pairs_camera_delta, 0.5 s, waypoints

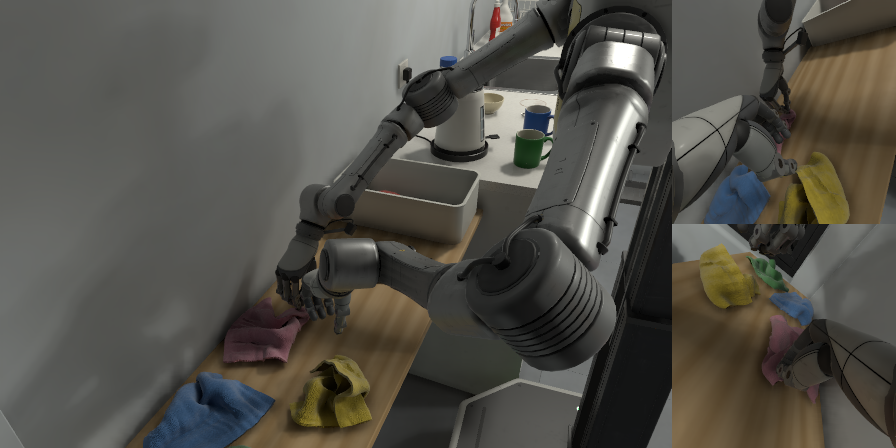R -81 176 1183, 0 88 47, -54 40 -74, 0, tips 20 54 130, 18 62 136, 6 51 132, -11 54 132. L -6 178 977, 6 84 54, 47 45 -76, 35, tips 14 -25 134, 25 -76 135, 7 -76 135, -11 -76 132. Camera 818, -6 -84 -54

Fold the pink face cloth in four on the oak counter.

R: position x=-6 y=-3 z=-6 rotation rx=-2.8 ry=-1.2 rz=+6.3 grip=+16 thumb thumb_x=-4 thumb_y=-21 thumb_z=+4 index index_x=+7 index_y=+6 index_z=+0 middle middle_x=+0 middle_y=+16 middle_z=+4 ring ring_x=+0 ring_y=+14 ring_z=-1 | L: position x=+0 y=+0 z=+0 grip=+1 thumb thumb_x=+0 thumb_y=+0 thumb_z=+0 index index_x=+0 index_y=+0 index_z=+0 middle middle_x=+0 middle_y=+0 middle_z=+0 ring ring_x=+0 ring_y=+0 ring_z=+0
